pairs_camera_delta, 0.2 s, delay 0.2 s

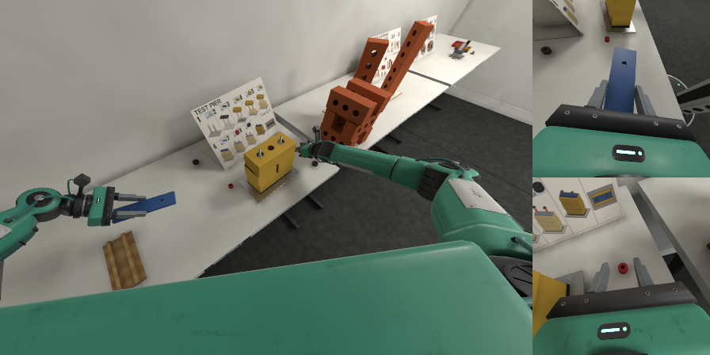R 164 -162 921, -45 -25 86, 85 -42 32, 45. L -411 94 586, 73 12 67, 38 74 -55, 50. Base. Camera 691, 0 -60 -80

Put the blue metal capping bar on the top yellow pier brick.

R: position x=+0 y=+0 z=-1 | L: position x=+78 y=-63 z=-9 rotation rx=+0.5 ry=+1.9 rz=+2.3 grip=-10 | base forward=+0 left=+0 turn_left=+0.0
